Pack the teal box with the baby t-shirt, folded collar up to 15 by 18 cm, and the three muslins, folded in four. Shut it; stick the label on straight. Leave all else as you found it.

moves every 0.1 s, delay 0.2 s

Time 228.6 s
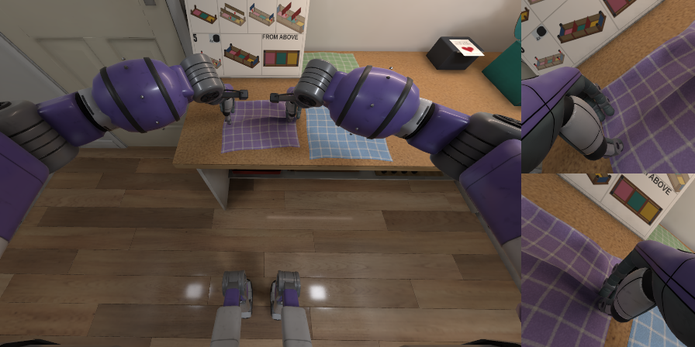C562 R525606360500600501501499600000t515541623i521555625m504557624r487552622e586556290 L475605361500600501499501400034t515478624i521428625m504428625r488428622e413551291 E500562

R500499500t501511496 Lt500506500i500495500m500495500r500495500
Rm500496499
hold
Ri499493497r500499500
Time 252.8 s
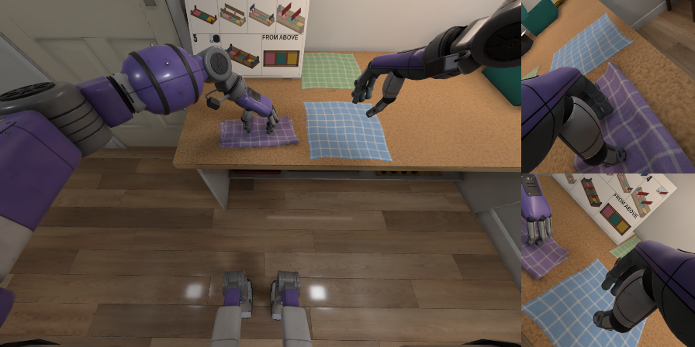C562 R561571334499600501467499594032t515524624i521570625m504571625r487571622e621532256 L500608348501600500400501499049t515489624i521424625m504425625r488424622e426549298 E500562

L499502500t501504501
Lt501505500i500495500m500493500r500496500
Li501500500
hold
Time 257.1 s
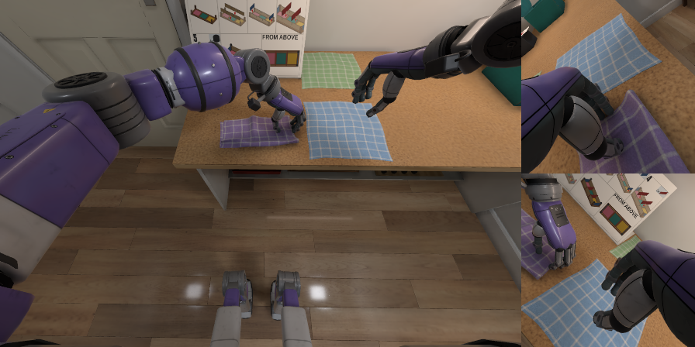C562 R561571334499600501467499594032t515524624i521570625m504571625r487571622e622532256 L521608349500600500400500492034t515476624i521428625m504427625r488429622e442548303 E500562

L497502500t500497499r500504500
L496502500t500501500r500504500
L496502500t499502501i500502500m500501501r500503500
Lt499503501
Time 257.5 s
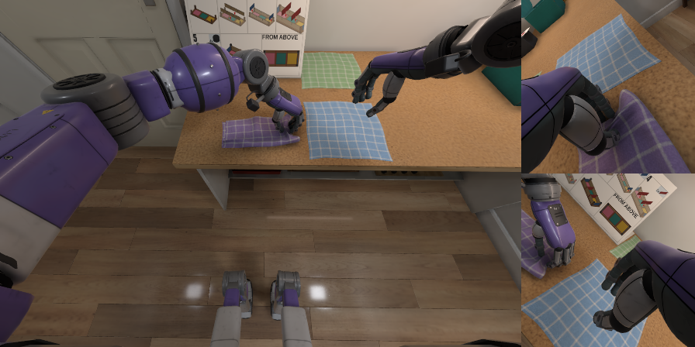C562 R561571334499600501467499594032t515524624i521570625m504571625r487571622e621532256 L521608349501600500400501492018t516465622i521433625m504432624r488433622e441548302 E500562

L497502500t500500501i500503500m500501500r500502500
L497502500t500496499i500505499m500503499r500502500
L497502500t500497500i500503500m500503500
Lt500501500i500502500r500502500
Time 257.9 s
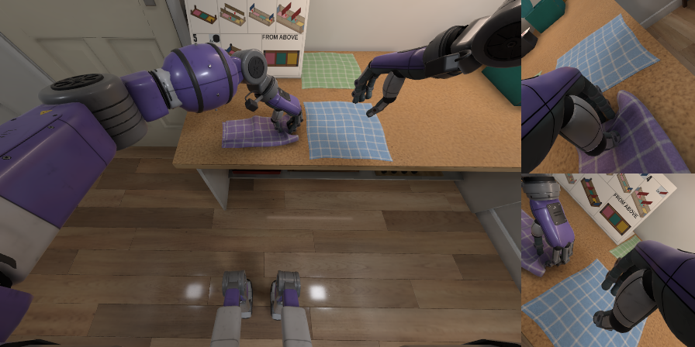C562 R561571334499600501467499594032t515524624i521570625m504571625r487571622e621532256 L520608349501600500400501492018t516467623i521434625m504433625r488436622e441548302 E500562

L498502500t500503501
Li500501500r500502500
Lt500503501
Li500501500
Li501500500
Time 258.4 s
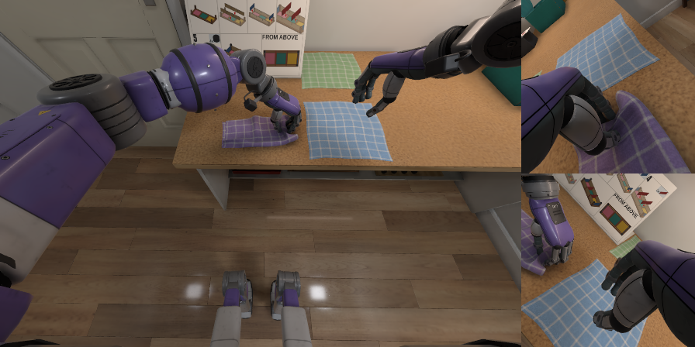C562 R561571334499600501467499594032t515524624i521570625m504571625r487571622e621532256 L519608349501600500400501492016t516467623i521435625m504435625r488439622e440548302 E500562

Lt500499500i500502500m500501500
L497503499t500494499i500505499m500503500
Lt501491497i500507498m500504499
L496503499t501491497i500508498r500501500
L496502500t500494498m500503499r500502500
hold
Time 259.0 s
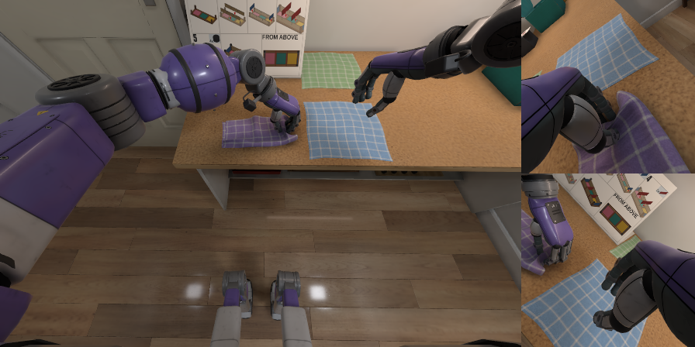C562 R561571334499600501467499594032t515524624i521570625m504571625r487571622e621532256 L519608349501600500400501492010t516462622i521438624m504437625r488439622e440548302 E500562

L497502500t500496499
L497502499i499505499
L497502499t500495499m500503500r500501500
hold
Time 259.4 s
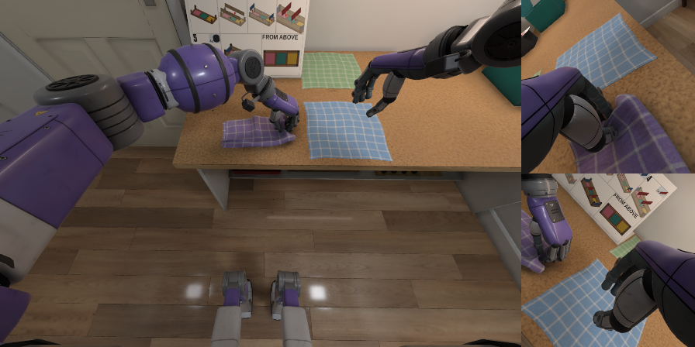C562 R561571334499600501467499594032t515524624i521570625m504571625r487571622e621532256 L518608349501600500400501492006t516460621i521439624m504438624r488441622e439548302 E500562

Li500506498m500503499
Lt501494498m500504499r500502500
Li500506498
hold
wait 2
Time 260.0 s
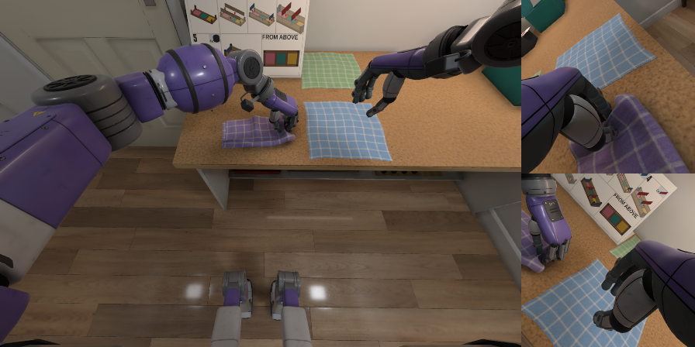C562 R561571334499600501467499594032t515524624i521570625m504571625r487571622e621532256 L518608348501600500400501492005t515460622i521440624m504439625r488443622e438548302 E500562

hold
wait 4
L498496500
L497489501
L498480501i500506499
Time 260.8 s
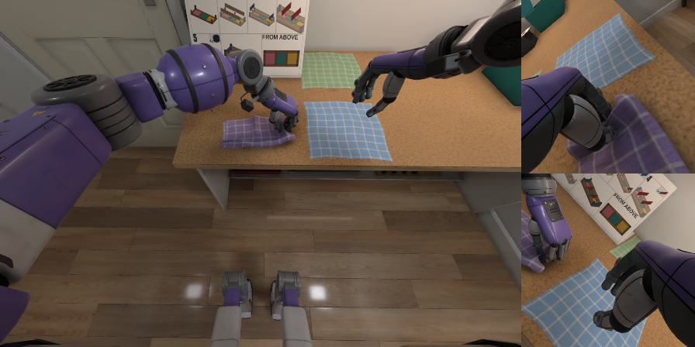C562 R561571334499600501467499594032t515524624i521570625m504571625r487571622e621532256 L518608348501600500400501492005t515459622i521440624m504439625r488444622e438548302 E500562

L498475500m500502499e495485503
L497474500500501498500r500501500e491486501
L495474500500501496500t501494498m500503499e489490500
L494474500500502494500i500505498e487493498
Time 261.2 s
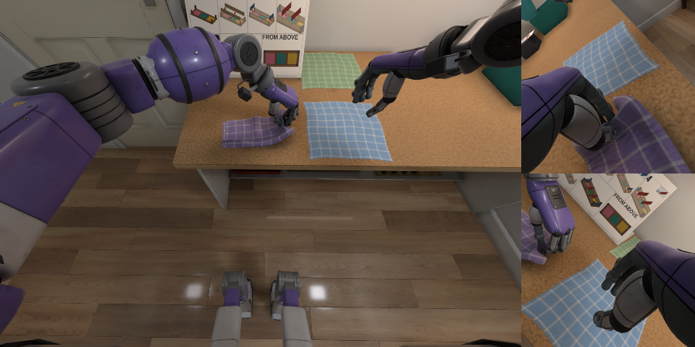C562 R561571334499600501467499594032t515524624i521570625m504571625r487571622e621532256 L516600349501600500400501493001t515458621i521442625m504441624r488444622e436545302 E500562

R500500500 L494474500500502494500t501495499
L493474500500501494500
L493476500500501495500
L493480500500501496500t501494498i499506498m501503499r500501500
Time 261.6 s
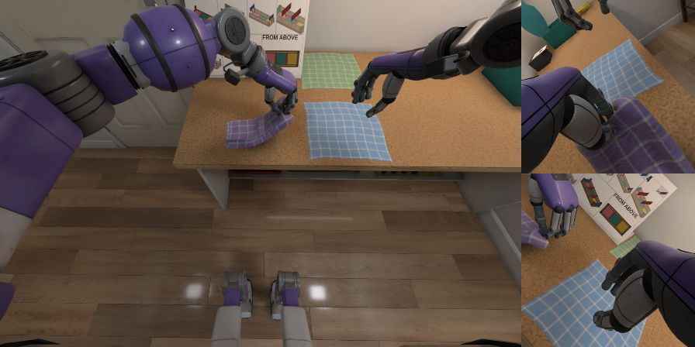C562 R561571334499600501467499594032t515524624i521570625m504571625r487571622e622532256 L514589349509600500401509495000t515457621i521442625m504442624r488445622e431541302 E500562

L495488500500501497500
L498493500
hold
hold
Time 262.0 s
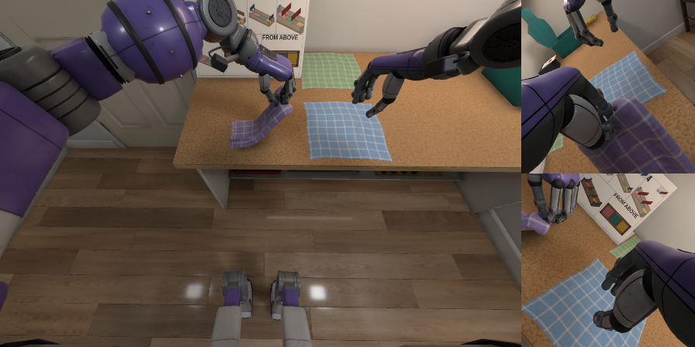C562 R561571334499600501467499594032t515524624i521570625m504571625r487571622e622532256 L512581349514599500401514496000t515457622i521442625m504442625r488445622e427540301 E500562

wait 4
L498491500500499497500
L496480500501498494500
L495470500501497490500
L495464500501497488500e483496494
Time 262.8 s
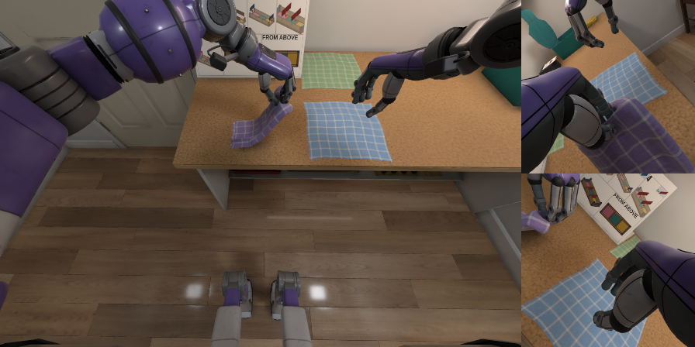C562 R561571334499600501467499594032t515524624i521570625m504571625r487571622e621532256 L512580349516599500401516496000t515457622i521442625m504442625r488446622e426540301 E500562

L494461501501496487500e483495494
L495460501501496487500e483494493
L496461501501495487500
L498462501501495488500
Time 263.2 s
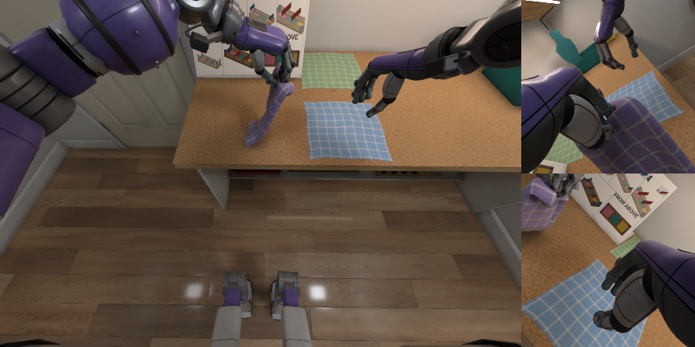C562 R561571334499600501467499594032t515524624i521570625m504571625r487571622e621532256 L510566349531595503405531491000t515457622i521442625m504442625r488446622e419538298 E500562

L498462501502495488500
L498461502503494488500
L498462502503493488500
L499462502502494488500e491495495
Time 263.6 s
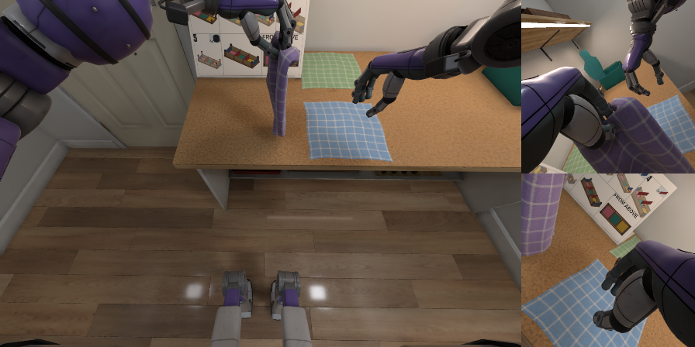C562 R561571334499600501467499594032t515524624i521570625m504571625r487571622e621532256 L510549349547588508413548486000t515457622i521442625m504442625r488446622e414536296 E500562

L499462503502494488500e492493496
L499462503503494488500
L500471502502495490500
L500480502502497493500
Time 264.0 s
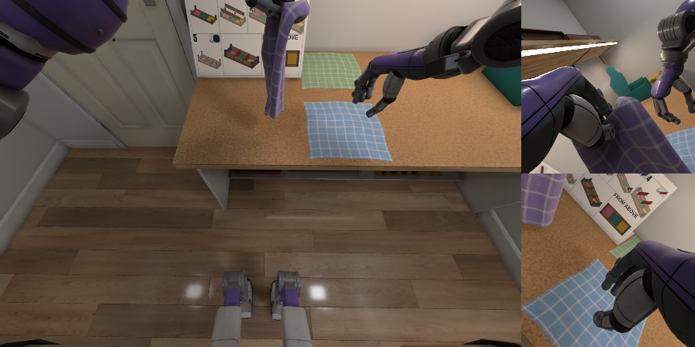C562 R561571334499600501467499594032t515524624i521570625m504571625r487571622e622532256 L510532351560578517425563480000t515457621i521442625m504442625r488446622e410534294 E500562

L500490501501498496500
hold
hold
hold
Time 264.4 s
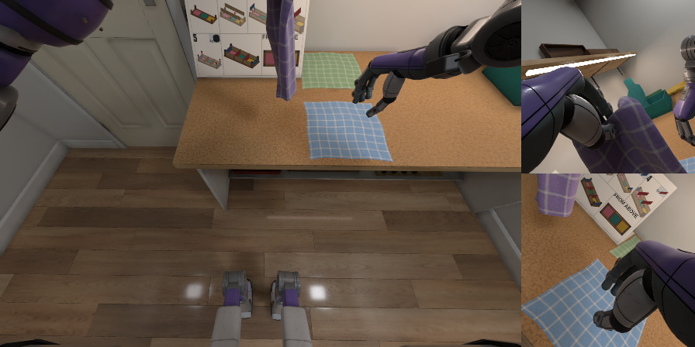C562 R561571334499600501467499594032t515524624i521570625m504571625r487571622e621532256 L510522352567571522433571478000t515457621i521442625m504442625r488446622e409533293 E500562

hold
L500500500
hold
hold
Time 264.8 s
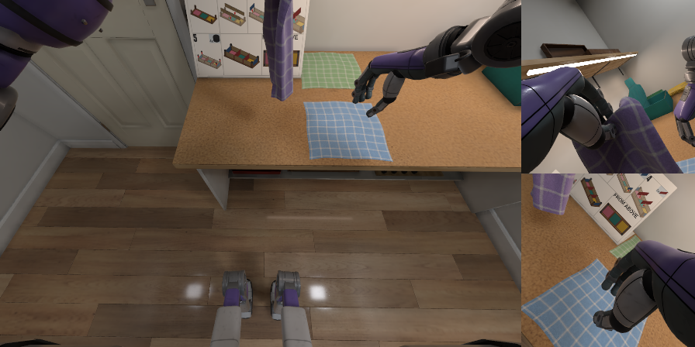C562 R561571334499600501467499594032t515524624i521570625m504571625r487571622e621532256 L510522352567570522433571478000t515457621i521442625m504442625r488446622e409534293 E500562

hold
hold
hold
hold
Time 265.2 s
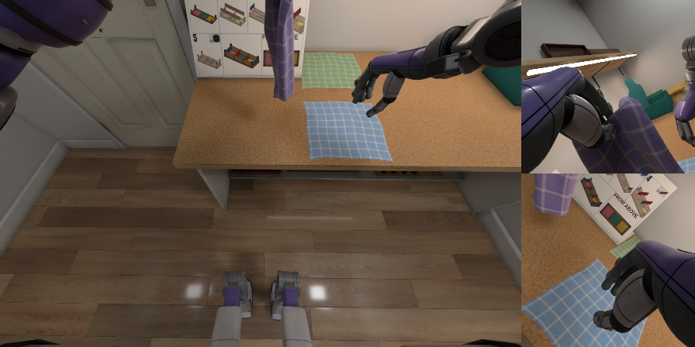C562 R561571334499600501467499594032t515524624i521570625m504571625r487571622e621532256 L510522352567571522433571478000t515457621i521442625m504442625r488446622e409534293 E500562

B501498500
B501497499
L501500501 B502495499
B503493498
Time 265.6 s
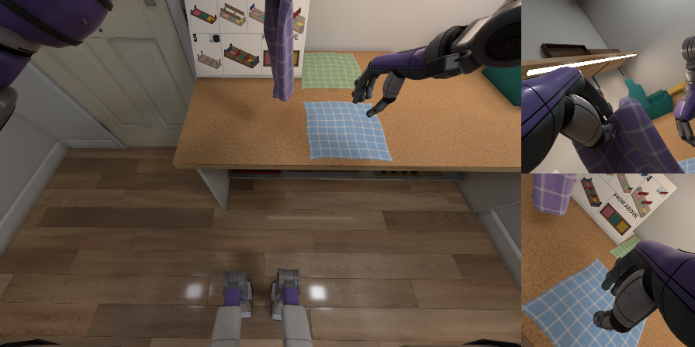C562 R561571334499600501467499594032t515524624i521570625m504571625r487571622e622532256 L510522352567570522433571478000t515457621i521442625m504442625r488446622e409534293 E500562

B504491498
B504490498
B505488498
B506486497
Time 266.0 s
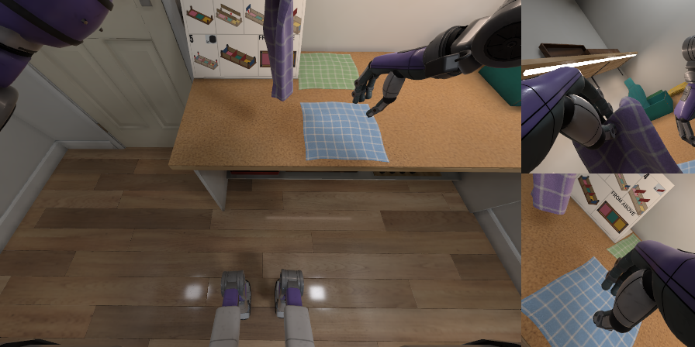C562 R561571334499600501467499594032t515524624i521570625m504571625r487571622e622532256 L510522352567571522433571478000t515457621i521442625m504442625r488446622e409534293 E500562

B507484496
B507483496
B507481496
B508480496
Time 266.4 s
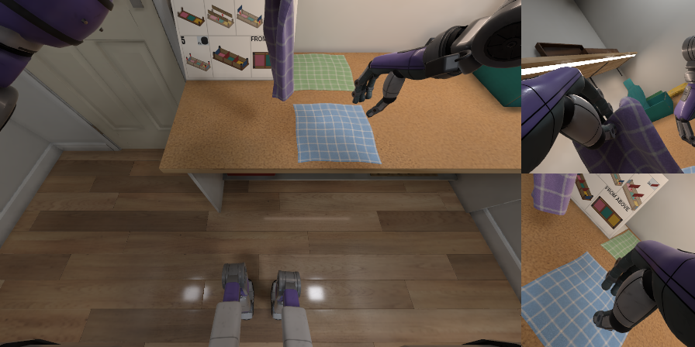C562 R561571334499600501467499594032t515524624i521570625m504571625r487571622e622532256 L510522352567571522433571478000t515457621i521442625m504442625r488446622e409534293 E500562

B509478495
B510477495
B510475495
B511474494
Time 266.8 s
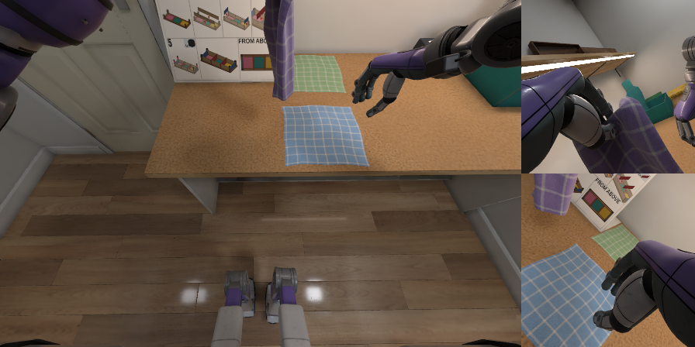C562 R561571334499600501467499594032t515524624i521570625m504571625r487571622e622532256 L510522352567571522433571478000t515457621i521442625m504442625r488446622e409534293 E500562

B512472494
B512471493
B513469493
B513468493
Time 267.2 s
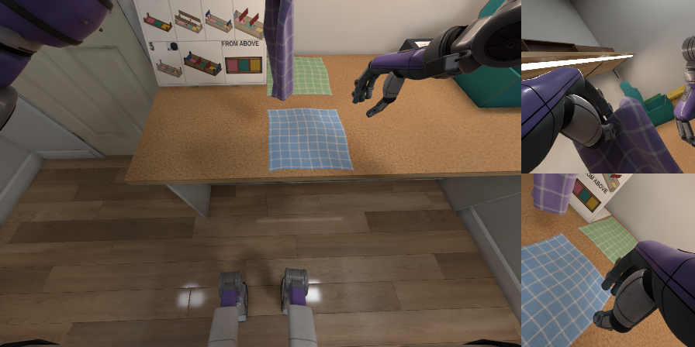C562 R561571334499600501467499594032t515524624i521570625m504571625r487571622e622532257 L510522352567571522433571478000t515457621i521442625m504442625r488446622e409534293 E500562

B514467493
B514466493
B514465492
B515464492
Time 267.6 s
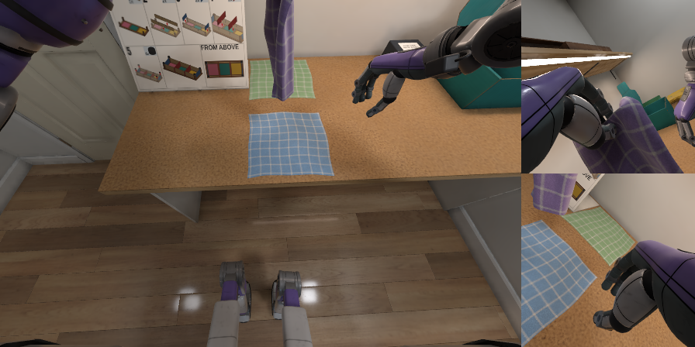C562 R561571334499600501467499594032t515524624i521570625m504571625r487571622e621532256 L510522352567571522433571478000t515457621i521442625m504442625r488446622e409534293 E500562

B515463492
B515462492
B516461491
B517460491
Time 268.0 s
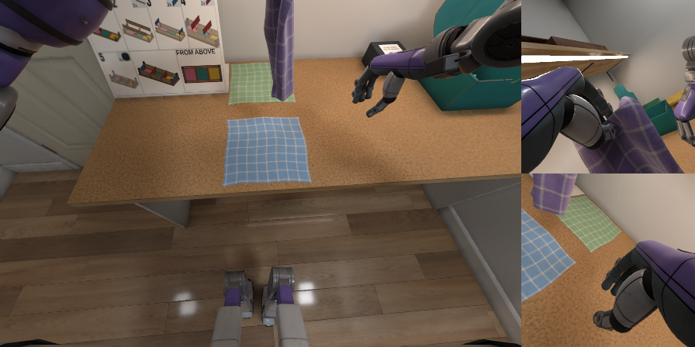C562 R561571334499600501467499594032t515524624i521570625m504571625r487571622e621532256 L510522352567571522433571478000t515457621i521442625m504442625r488446622e409534293 E500562

B516460492
B517459491
B517459491
B517458491
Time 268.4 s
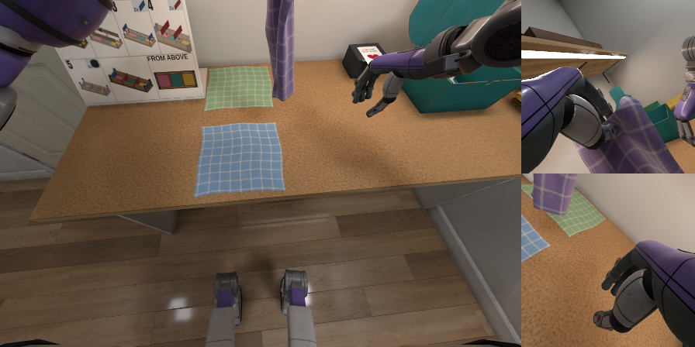C562 R561571334499600501467499594032t515524624i521570625m504571625r487571622e622532256 L510522352567571522433571478000t515457621i521442625m504442625r488446622e409533293 E500562

B517458491
B517459491
B517458491
B517458491
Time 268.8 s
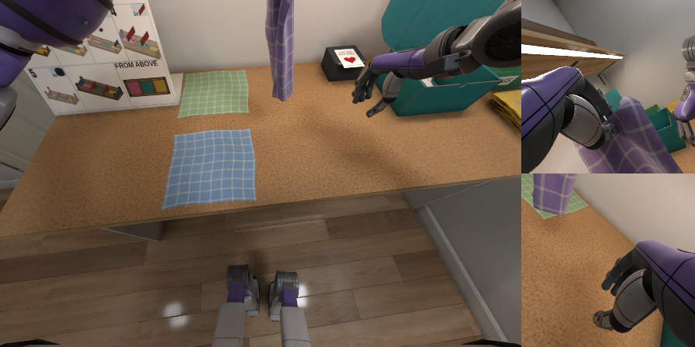C562 R561571334499600501467499594032t515524624i521570625m504571625r487571622e621532256 L510522352567571522433571478000t515457622i521442625m504442625r488446622e409534293 E500562

B517458490
B517458491
B517458491
B517458491
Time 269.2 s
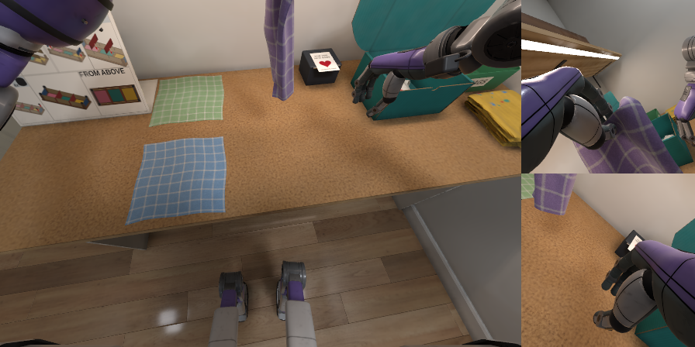C562 R561571334499600501467499594032t515524624i521570625m504571625r487571622e621532256 L510522352567571522433571478000t515457621i521442625m504442625r488446622e409534293 E500562

B517458490
B517459491
B517459491
B517460491
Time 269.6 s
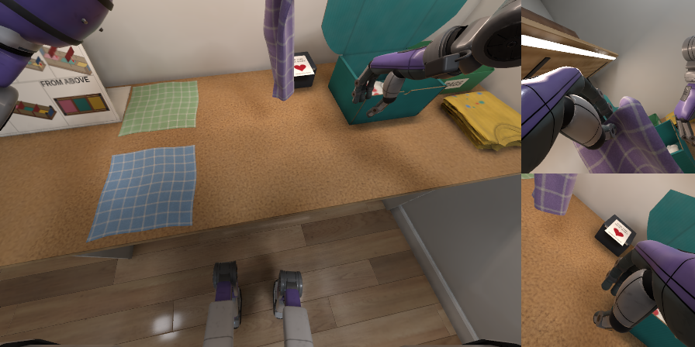C562 R561571334499600501467499594032t515524624i521570625m504571625r487571622e621532256 L510522352567571522433571478000t515457621i521442625m504442625r488446622e409534293 E500562

B516460491
B516461492
B516461492
B516462492
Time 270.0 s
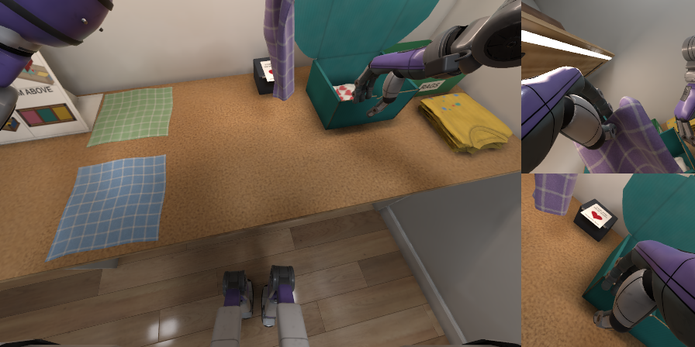C562 R561571334499600501467499594032t515524624i521570625m504571625r487571622e621532256 L510522352567571522433571478000t515457622i521442625m504442625r488446622e409533293 E500562

B515463492
B515464492
B514465492
B514466493
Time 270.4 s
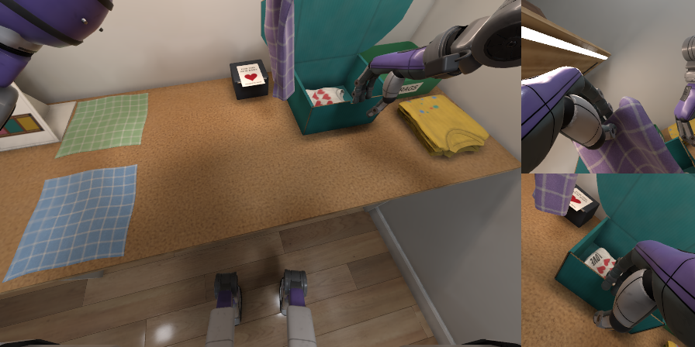C562 R561571334499600501467499594032t515524624i521570625m504571625r487571622e621532256 L510522352567571522433571478000t515457622i521442625m504442625r488446622e409533293 E500562

B514466493
B513469493
B512470493
B512471493
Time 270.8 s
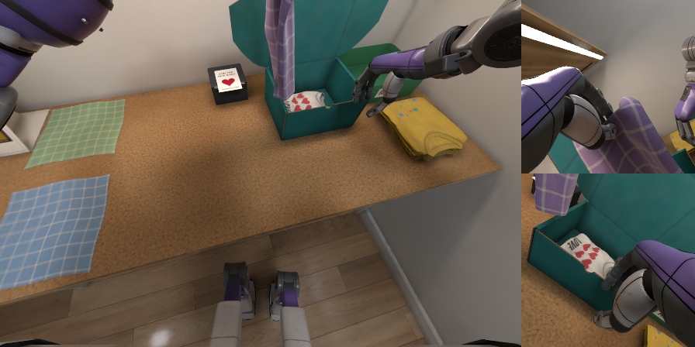C562 R561571334499600501467499594032t515524624i521570625m504571625r487571622e621532256 L510522352567571522433571478000t515457622i521442625m504442625r488446622e409534293 E500562

B512472494
B511473494
B510474495
B509476495
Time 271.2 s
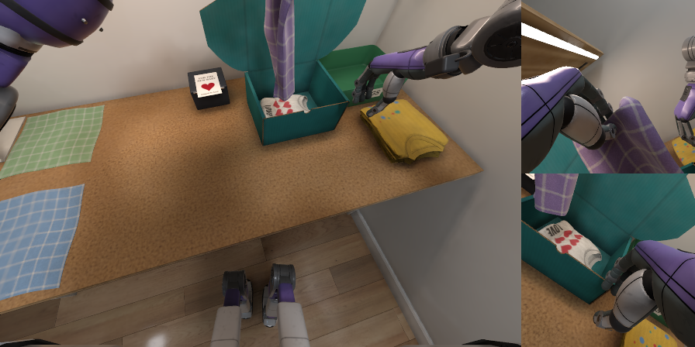C562 R561571334499600501467499594032t515524624i521570625m504571625r487571622e621532256 L510522352567571522433571478000t515457622i521442625m504442625r488446622e409534293 E500562

B509479495
B509480495
B508481496
B507483497
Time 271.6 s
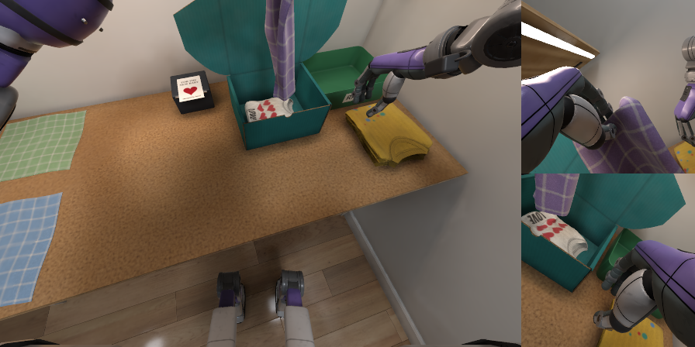C562 R561571334499600501467499594032t515524624i521570625m504571625r487571622e621532256 L510522352567571522433571478000t515457622i521442625m504442625r488446622e409534293 E500562

B506485497
B506486497
B505488497
B504490497
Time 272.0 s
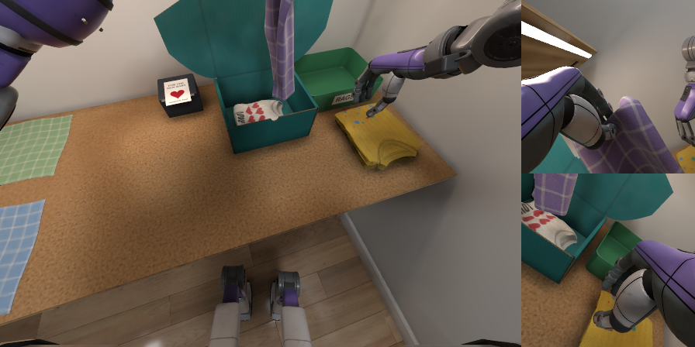C562 R561571334499600501467499594032t515524624i521570625m504571625r487571622e621532256 L510522352567571522433571478000t515457622i521442625m504442625r488446622e409534293 E500562

B503492498
B503493499
B502495499
B502497499
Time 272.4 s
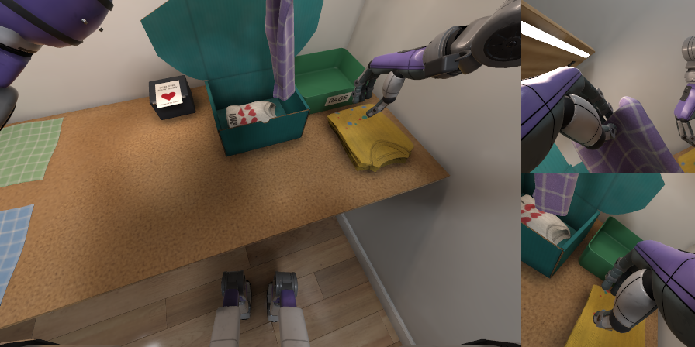C562 R561571334499600501467499594032t515524624i521570625m504571625r487571622e621532256 L510522352567571522433571478000t515457622i521442625m504442625r488446622e409534293 E500562

hold
hold
hold
hold
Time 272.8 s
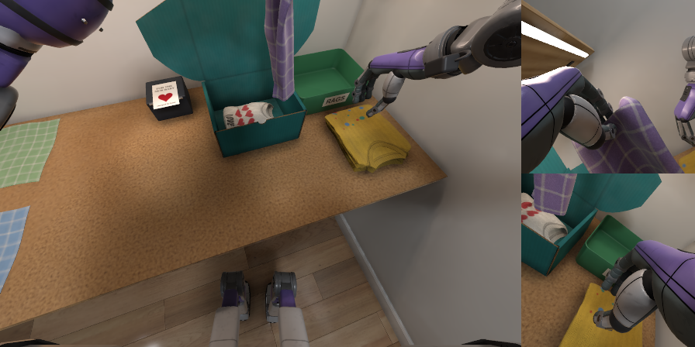C562 R561571334499600501467499594032t515524624i521570625m504571625r487571622e621532256 L510522352567571522433571478000t515457622i521442625m504442625r488446622e409534293 E500562

hold
hold
hold
E500493
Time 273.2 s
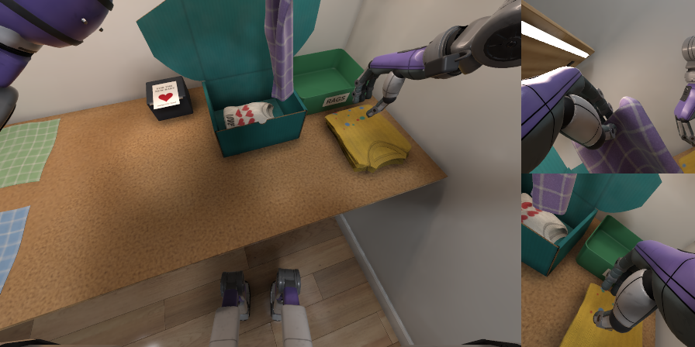C562 R561571334499600501467499594032t515524624i521570625m504571625r487571622e621532256 L510522352567571522433571478000t515457622i521442625m504442625r488446622e409534293 E500562

E500474
E500449
E500436
E500443
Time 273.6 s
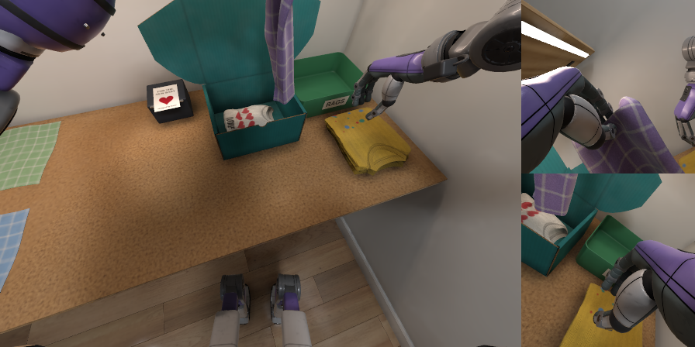C560 R561571333499600501467499594032t515524624i521570625m504571625r487571622e621533256 L510523351567571522433571478000t515457622i521442625m504442625r488446622e409534293 E500560

hold
hold
hold
hold
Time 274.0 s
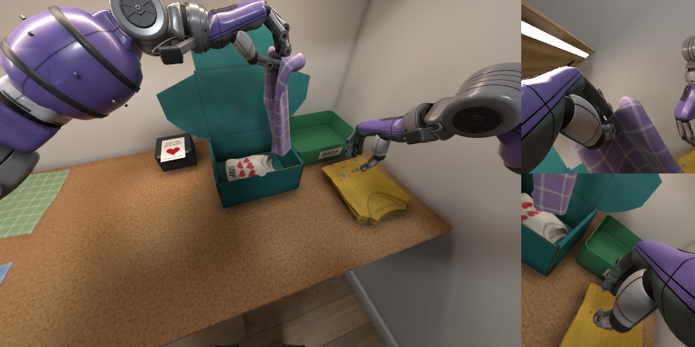C547 R561575330499600501467499594032t515524624i521570625m504571625r487571622e621537253 L510527348567571522433571478000t515457622i521442625m504442625r488446622e409538289 E500547

hold
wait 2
L500505504500500501500
L500510508499500502500
L500516511499500504500
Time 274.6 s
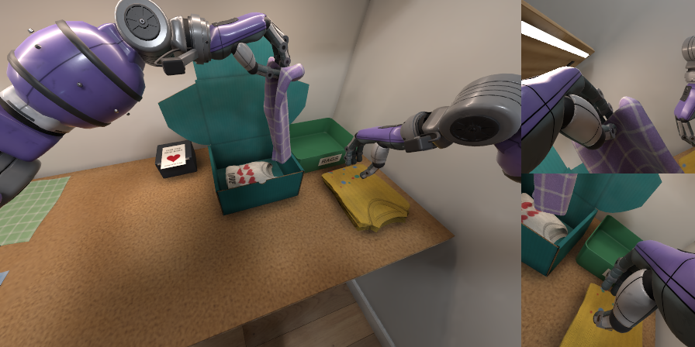C546 R561576330499600501467499594032t515524624i521570625m504571625r487571622e621537253 L510527348567571522433571478000t515457622i521442625m504442625r488446622e409538289 E500546

L500520512499501505500
L500522511498501505500
L499521509498500505500
L499522507499500505500
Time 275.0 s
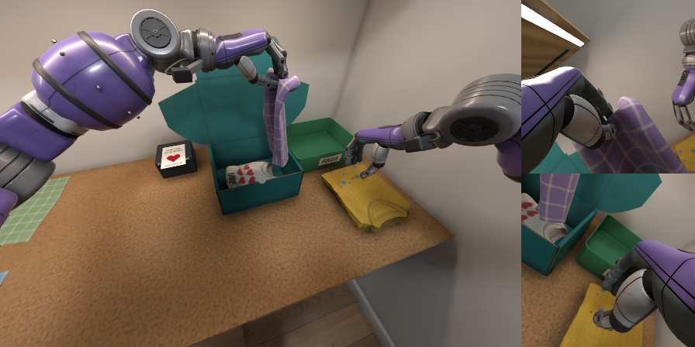C546 R561576330499600501467499594032t515524624i521570625m504571625r487571622e621537253 L509535352563575520429566477000t515457622i521442625m504442625r488446622e412540290 E500546

L499522505499500505500
L499522503498500505500e501502500
L498523502498500505500e499501499
L497524501499500505500
